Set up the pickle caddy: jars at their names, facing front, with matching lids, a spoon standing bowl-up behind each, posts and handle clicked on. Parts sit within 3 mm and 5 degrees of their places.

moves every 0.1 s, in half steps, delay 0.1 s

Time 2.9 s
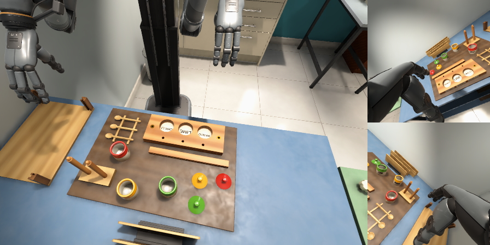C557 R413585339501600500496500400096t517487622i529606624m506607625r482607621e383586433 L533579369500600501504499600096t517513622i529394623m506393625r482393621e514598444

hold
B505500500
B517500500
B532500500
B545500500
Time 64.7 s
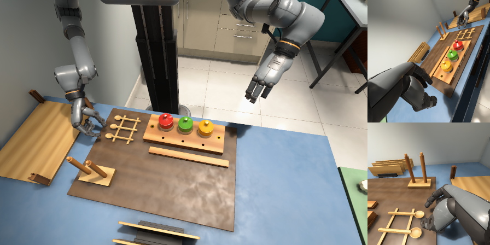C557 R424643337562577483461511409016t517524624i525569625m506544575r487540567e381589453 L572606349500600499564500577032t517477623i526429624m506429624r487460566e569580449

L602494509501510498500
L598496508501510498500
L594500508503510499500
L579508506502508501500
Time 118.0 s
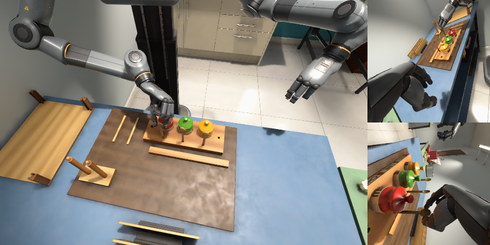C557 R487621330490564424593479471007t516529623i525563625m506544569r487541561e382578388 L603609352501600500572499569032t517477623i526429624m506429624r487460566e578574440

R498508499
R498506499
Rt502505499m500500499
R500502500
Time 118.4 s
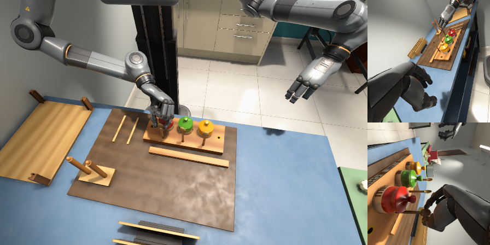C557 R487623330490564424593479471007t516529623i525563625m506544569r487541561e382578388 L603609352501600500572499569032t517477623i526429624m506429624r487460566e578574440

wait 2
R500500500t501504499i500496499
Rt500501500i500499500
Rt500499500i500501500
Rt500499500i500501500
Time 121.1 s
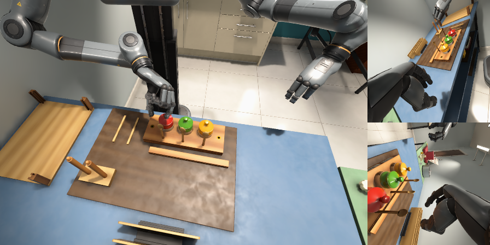C557 R488606330490564424593479471019t516522624i526571625m506543574r487540566e381574384 L603609352501600500572499569032t517477623i526429624m506429624r487460566e578574440

hold
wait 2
Rt500499500i500502500m500500501
Rt500492502i501511502m500501512
Rt500480502i502523502m500515535
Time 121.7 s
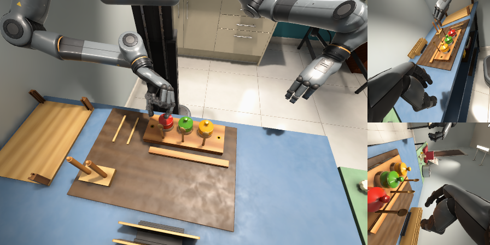C557 R487606330490564424593479471020t516521624i526572625m506543575r487540566e380574384 L603609352501600500572499569032t517477623i526429624m506429624r487460566e578574440

Rt501471499i503527500m500538546
Rt501474497i502524497m500558537
Rt501483496m500546517
Ri501507498m500529502
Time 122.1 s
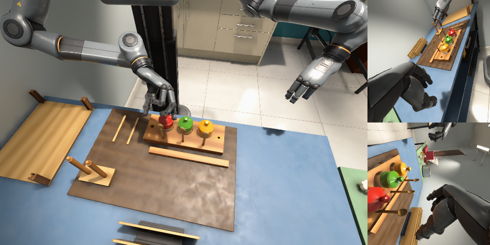C557 R487606330490564424593479471086t517492623i529602625m506587625r487540566e380574384 L603609352501600500572499569032t517477623i526429624m506429624r487460566e578574440

Rm500513499
hold
hold
hold
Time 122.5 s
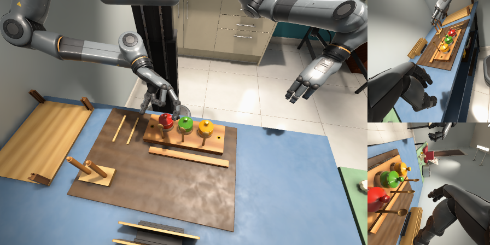C557 R487606330490564424593479471096t517488622i529606623m506607625r487540566e380574384 L603609352501600500572499569032t517477623i526429624m506429624r487460566e578574440

R479496483510504497500t500509502i500498501m500498500
R458492466521508496500t500515502i499493501m500492500
R443490455528510494500t500518501i499489501m500488500
R435490448532512491500t500513500i499489500m500488500
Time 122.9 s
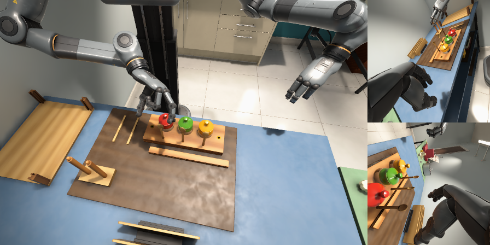C557 R482606326489572431592481465087t517497624i529601625m506602625r487540566e375569384 L603609352500600500572499569032t517477623i526429624m506429624r487460566e578574440

R432490444532512489500t499512500i499492499m500488500e455448493
R432490444532512489500t499510500i499492499m500488500e458442492
R431490446531514487500t500511500i499489500m500488500e461442495
R431490446531514487500i499488500m500488500e467444495
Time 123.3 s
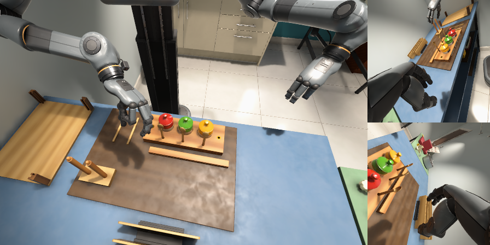C557 R467604315490587451587483453059t517512623i527589625m506587625r487540566e366557383 L603609352501600500572499569032t517477623i526429624m506429624r487460566e578574440

R429492445531512487500t500504500i499488500m500489500
R431494446530512484500t500502500i500495500m500495500
R431496446531512482500i500495500m500497500
R431498446529512482500t500502500i500499500m500499500
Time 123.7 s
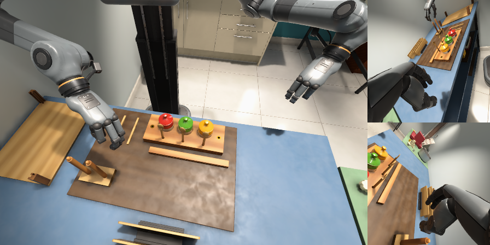C557 R452604304497596473580486442042t517518623i526577625m506576625r487540566e360546382 L603609352501600500572499569032t517477623i526429624m506429624r487460566e578574440

R438506451526512483500t499500500i500498500
R447518459523510486500t500502500i500499500m500498500
R467522476515506491500t500501500m500499500
R485520490506504496500t501500500
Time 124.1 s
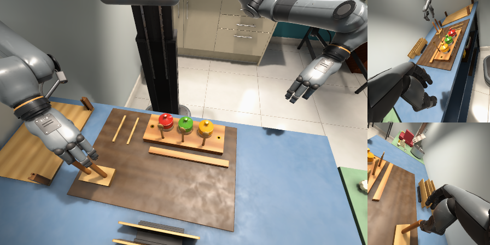C557 R440606295507599491574489434039t517519623i526575625m506574625r487540566e360540380 L603609352501600500572499569032t517477623i526429624m506429624r487460566e578574440

R496514498
R499506502
hold
R500500500t499500500
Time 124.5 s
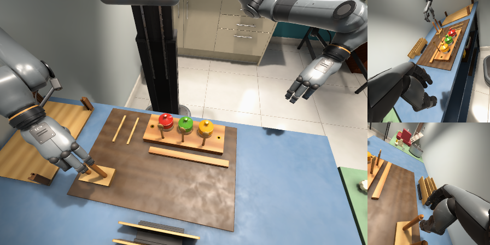C557 R439609294508599492573489433039t517519623i526575625m506574625r487540566e360541380 L603609352501600500572499569032t517477623i526429624m506429624r487460566e578574440

hold
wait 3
R502498501
hold
hold
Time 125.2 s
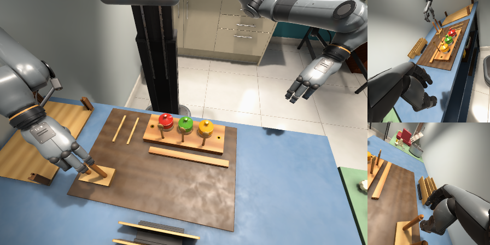C557 R439608294508599492573489433039t516519623i526575625m506574625r487540566e360541380 L603609352501600500572499569032t517477623i526429624m506429624r487460566e578574440

hold
R501520503502498501500t500505500i500495500m500495500
R503542503
R503550503i499495500m500495500
R501546503t500504500i499495500m500495500
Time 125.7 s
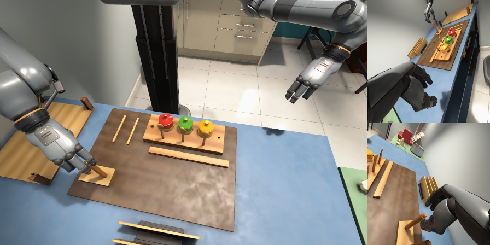C557 R439614295508599493574490433031t517523623i526570625m506570625r487540566e362544379 L603609352501600500572499569032t517477623i526429624m506429624r487460566e578574440

R499536502t500504500i499495500m500495500
R498522499t500504500i499494500m500495500
R500510500t500504500i499494500m500495500
Rt500504500i499494500m500495500
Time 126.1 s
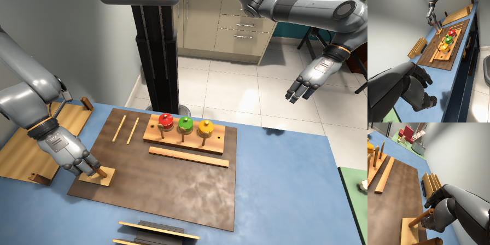C557 R439621295508599493574490433021t517527624i525564625m506564625r487540566e363547379 L603609352501600500572499569032t517477623i526429624m506429624r487460566e578574440

Rt500504500i499494500m500495500
Rt500504500i499494500m500495500
Rt500505500i499494500m500495500
Rt500502500i499494500m500497500
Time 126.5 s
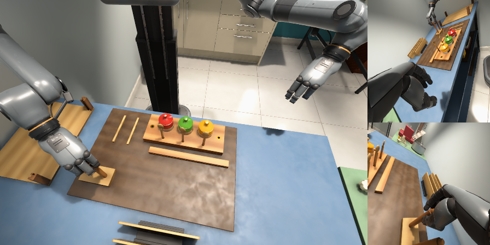C557 R440621295508599493574490433011t517531624i524558625m506559625r487540566e363547379 L603609352501600500572499569032t517477623i526429624m506429624r487460566e578574440

Rt500503499i500498499m500498499
Rt501508498i500497498m500496498r500500498
R500502500t501513496i500496497m500495497r500500497
Rt501510497i500497498m500496498
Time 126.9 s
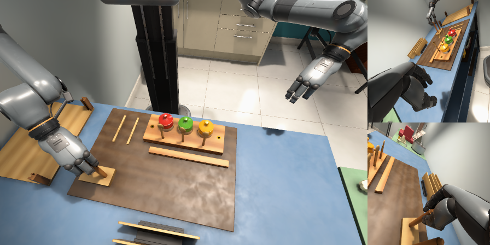C557 R440621295508599493574490433008t517531624i524555625m506558625r487540566e363547379 L603609352501600500572499569032t517477623i526429624m506429624r487460566e578574440

Rt501510498i500496499m500495498r500500497
Rt501509498m500494498r500500497
R500484500
R500458500r500500497e490472498
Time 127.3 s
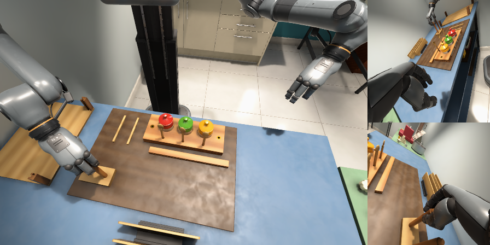C557 R440621295508599493574490433007t517533624i524555625m506558625r487540562e363547380 L603609352501600500572499569032t517477623i526429624m506429624r487460566e578574440

R513432505
R533420514
R556422521m500494497r500501498
R574436526
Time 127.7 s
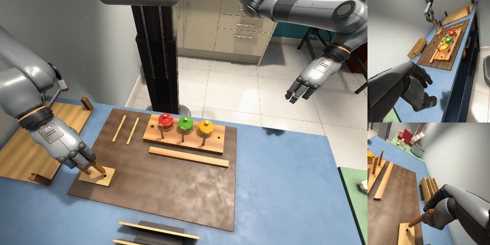C557 R444606296508599493574489433007t517533624i524555625m506558625r487540559e362541379 L603609352501600500572499569032t517477623i526429624m506429624r487460566e578575440

R587452531
R592464533r500501499
R594468534
R596470535e546508467
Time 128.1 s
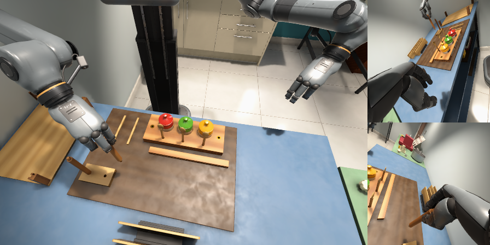C557 R463596303507599493574490433007t517533624i524555625m506558625r487542557e368543373 L603609352501600500572499569032t517477623i526429624m506429624r487460566e578575440

R596472535e550506466
R594472534e557508467
R596472535e560508468
R594474534e567502467
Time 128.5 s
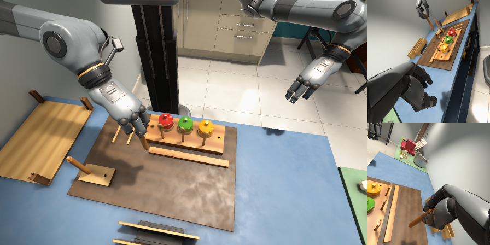C557 R481591309507599493574490433007t517533624i524555625m506558625r487542557e377544367 L603609352501600500572499569032t517477623i526429624m506429624r487460566e578574440

R594476534
R596478535
R598482535t500510497r500501499
R597488537
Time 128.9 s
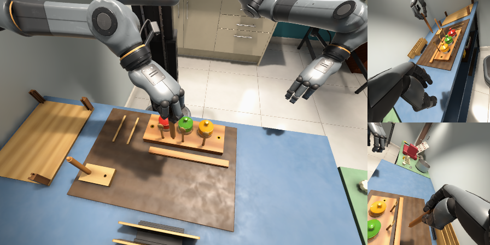C557 R502585316507599493574490433007t517533624i524555625m506558625r487542557e392544361 L603609352501600500572499569032t517477623i526429624m506429624r487460566e578574440

R595496537
R596506535e587502494
R592522533e586504500
R586540533t501511497i500495499m500493497
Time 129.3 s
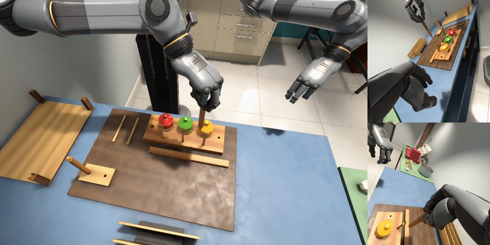C557 R526585325507600493574490433007t516533624i524555625m506558625r486543556e416545358 L603609352501600500572499569032t517477623i526429624m506429624r487460566e578574440

R573560527t501513496i500494498m500492496
R554576520
R535580514
R517574507
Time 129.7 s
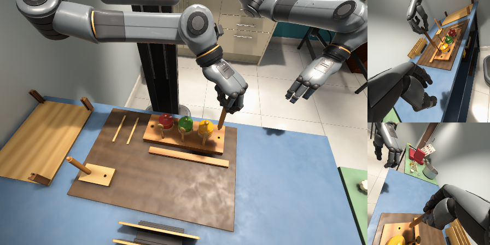C557 R540599330507600493574490433006t516533624i524554625m506557625r486543556e429552362 L603609352501600500572499569032t517477623i526429624m506429624r487460566e578574440

R504558502e511520511
R499540502t501509497i500497499m500494498
R497522501
R498512499
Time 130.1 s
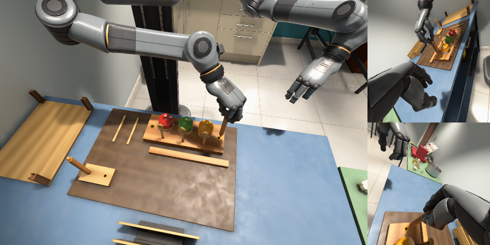C557 R542610331507599493574490433007t516533623i524554625m506558625r486543556e430555364 L603609352501600500572499569032t517477623i526429624m506429624r487460566e578574440

R500502500m500494497
hold
hold
hold
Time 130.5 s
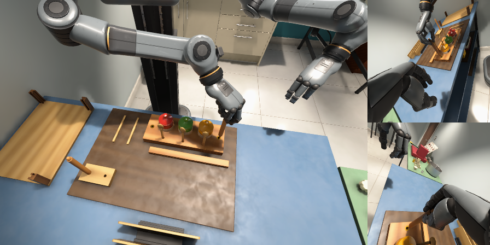C557 R542611331508599493574490433007t517532623i524554625m506557625r486543556e430556364 L603609352501600500572499569032t517477623i526429624m506429624r487460566e578574440

R499500502
R498502504
R498504504
R499504502
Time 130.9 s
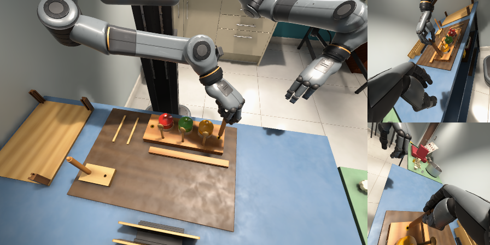C557 R542611331508599493574490433007t517532623i524554625m506557625r486543556e430556364 L603609352501600500572499569032t517477623i526429624m506429624r487460566e578574440

R500506500
R500508500
R500508500
R500510500
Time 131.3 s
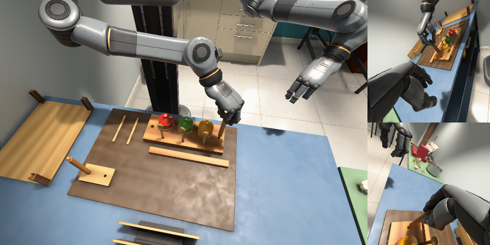C557 R542613331508599493574490433007t517532623i524554625m506557625r486543556e430557364 L603609352501600500572499569032t517477623i526429624m506429624r487460566e578574440

R500510500
R498510499
R498512499
R499512502
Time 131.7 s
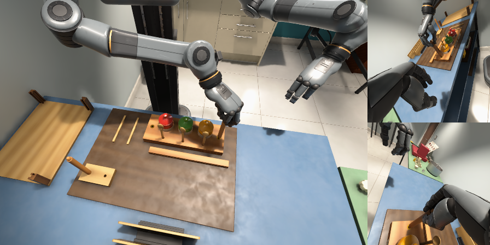C557 R542615331508599493574490433007t517532623i524554625m506557625r486543556e430558365 L603609352501600500572499569032t517477623i526429624m506429624r487460566e578574440

R499510502
R498510499
R498508499
hold
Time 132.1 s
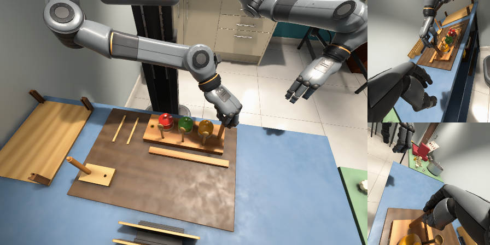C557 R542617331508599493574490433007t517532623i524554625m506557625r486543556e431559366 L603609352501600500572499569032t517477623i526429624m506429624r487460566e578574440

hold
R500500500t501512497m500493497
R500502500t502519494i499493497m500490495r500499501
R500504500t503523492i499491496m500488494
R500506500i499490496
R500510500t503525490i499489496m500486493r500501500
